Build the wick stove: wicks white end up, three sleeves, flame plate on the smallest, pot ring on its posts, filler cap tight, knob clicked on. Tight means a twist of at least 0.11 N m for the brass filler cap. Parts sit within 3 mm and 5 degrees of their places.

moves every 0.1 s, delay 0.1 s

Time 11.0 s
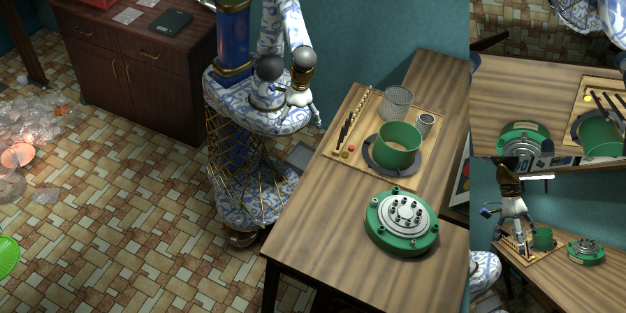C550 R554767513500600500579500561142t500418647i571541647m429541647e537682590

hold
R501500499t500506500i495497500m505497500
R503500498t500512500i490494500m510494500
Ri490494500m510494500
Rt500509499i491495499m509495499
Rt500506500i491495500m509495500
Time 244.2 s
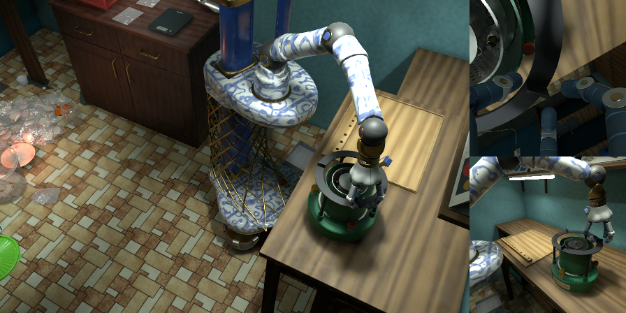C550 R597776436502596473504473404053t500458647i526516646m474516646e580696530

R491476521504500500500t500503500
R485481535507500501500t500504500m498501500
R481493546510500501500t500504500
R479504552512500501500m499500500
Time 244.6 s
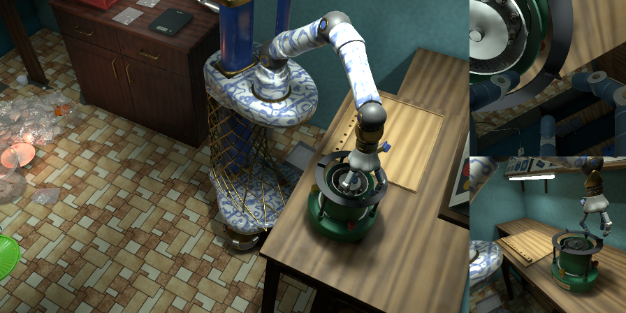C550 R594768444502597478505478403060t500459647i532519646m468519646e577689536

R478508553512500501500e490481523
R479505551512500502500
R481499546511500502500
R485492535508500501500
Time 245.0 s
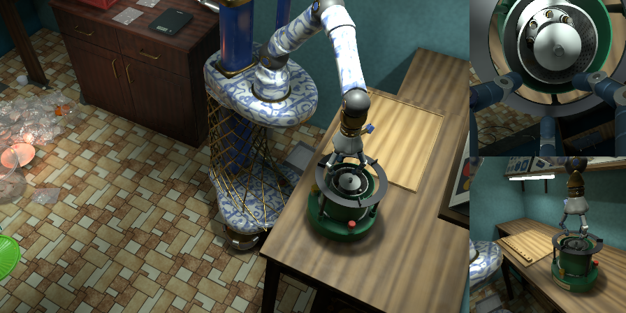C550 R585770467501600493505493400059t500462647i532519646m468519646e572680547

R491487521
R496489510
R499494503
hold
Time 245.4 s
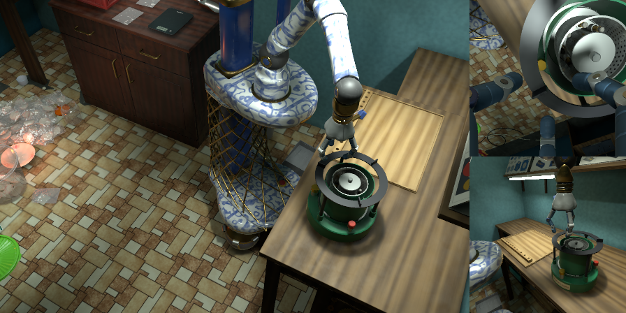C550 R581766477501600499505499400059t500462647i532519646m467519646e567675553

hold
hold
B501500500
B506503500
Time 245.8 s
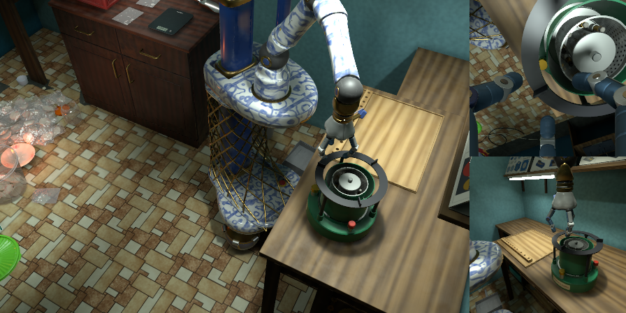C550 R581766477500600500505500400059t500462647i532519646m467519646e567675553

B515507500
B525511500
B531514500
B531514500
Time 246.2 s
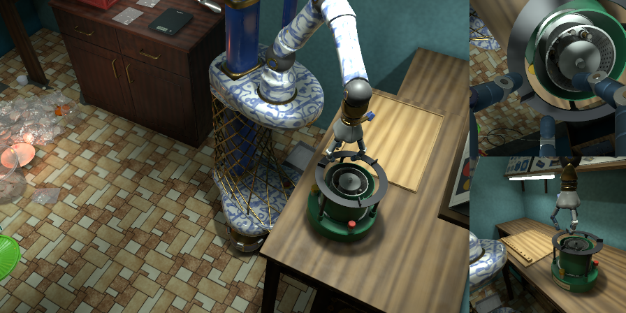C550 R588766473500600500505500400059t500462647i532519646m467519646e573675549

B526512500
B518508500
hold
hold
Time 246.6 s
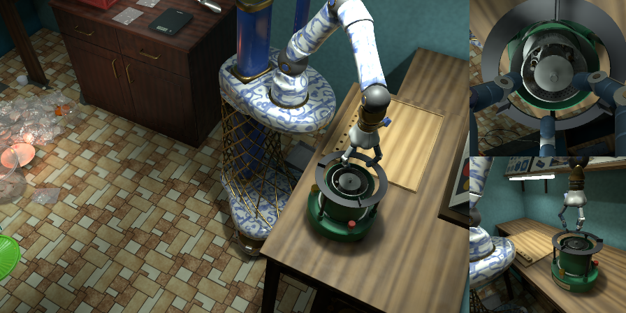C550 R598766468500600500505500400059t500462647i532519646m467519646e583675544

R498499501500500500500
R500500500
hold
hold
